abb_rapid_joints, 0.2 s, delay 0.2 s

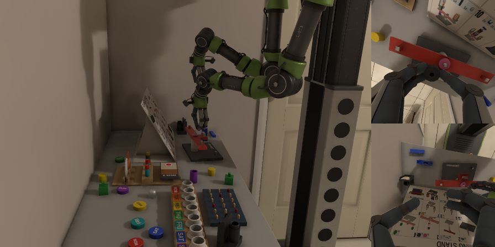R joints 15 -9 131 -34 -98 -130, 379 -361 308, 0 1 -100, -24 97 1, 46, tips 0 -32 130, 12 31 131, -12 31 131. L joints -48 8 84 15 -56 156, 392 -165 146, -1 2 -100, 37 -93 -3, 22, tips 0 19 144, 12 -20 146, -12 -20 146. Torso joints 803. Base. Camera 586 1264 578, -9 -96 -28, -100 9 2
T_ROB_R: MoveAbsJ [14.6,-9.4,130.5,-34.1,-97.7,-130.3], vmax, fine, tool0;
T_ROB_R: g_MoveTo 46.1;
T_ROB_R: Set_thumb [0.0,-32.1,129.6];
T_ROB_R: Set_index [11.5,31.2,131.0];
T_ROB_R: Set_middle [-11.5,31.0,131.1];
T_ROB_L: MoveAbsJ [-48.4,8.0,83.7,15.2,-55.9,155.5], vmax, fine, tool0;
T_ROB_L: g_MoveTo 21.9;
T_ROB_L: Set_thumb [0.0,19.4,144.1];
T_ROB_L: Set_index [11.5,-19.6,146.1];
T_ROB_L: Set_middle [-11.5,-19.7,146.2];
Set_torso [802.5];
Set_base [0.0,0.0,0.0];

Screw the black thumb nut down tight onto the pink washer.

T_ROB_R: MoveAbsJ [24.9,-3.1,134.7,-30.3,-101.7,-144.3], vmax, fine, tool0;
T_ROB_R: g_MoveTo 46.2;
T_ROB_R: Set_thumb [0.0,-32.2,129.8];
T_ROB_R: Set_index [11.5,31.3,130.9];
T_ROB_R: Set_middle [-11.5,31.1,131.0];
T_ROB_L: MoveAbsJ [-50.2,12.5,76.4,9.8,-51.3,163.7], vmax, fine, tool0;
T_ROB_L: g_MoveTo 7.0;
T_ROB_L: Set_thumb [0.0,0.3,136.3];
T_ROB_L: Set_index [11.5,-3.8,140.2];
T_ROB_L: Set_middle [-11.5,-3.9,140.5];
Set_base [0.1,0.2,0.0];
